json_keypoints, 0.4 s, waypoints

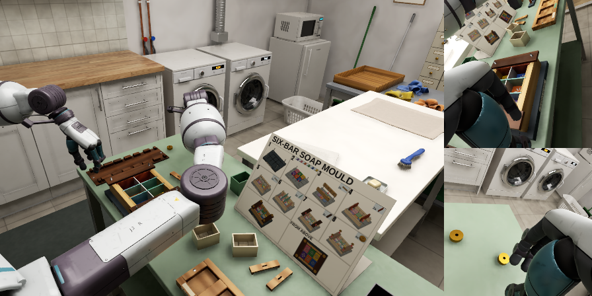R 992 53 91, -1 0 -100, 87 49 -1, 29, tips 21 34 153, 34 83 155, 9 83 154. L 564 172 134, 0 0 -100, -35 94 0, 15, tips 22 -33 153, 23 -82 155, 9 -54 93. Base. Camera 116 -646 728, 72 46 -52, 56 -83 4
{"right": {"points": [993.7, 53.4, 211.2, 970.5, 41.2, 91.6, 1013.3, 65.2, 90.9], "thumb": [21.3, 33.5, 152.9], "index": [33.6, 82.7, 154.7], "middle": [9.1, 83.2, 154.4]}, "left": {"points": [563.7, 172.1, 254.0, 558.2, 188.6, 134.0, 570.2, 156.1, 134.0], "thumb": [21.7, -33.4, 152.9], "index": [23.2, -82.4, 154.9], "middle": [8.8, -54.2, 92.9]}, "base": [0.0, 0.0, 0.000]}

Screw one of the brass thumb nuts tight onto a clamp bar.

{"right": {"points": [1044.8, 77.4, 205.4, 1022.2, 67.6, 85.3, 1068.2, 87.6, 85.5], "thumb": [21.5, 32.9, 152.8], "index": [33.6, 83.2, 154.7], "middle": [9.1, 83.8, 154.4]}, "left": {"points": [563.5, 172.3, 254.0, 558.0, 188.7, 134.0, 570.0, 156.1, 134.0], "thumb": [21.9, -33.1, 153.0], "index": [23.1, -82.3, 154.9], "middle": [8.8, -54.3, 93.1]}}
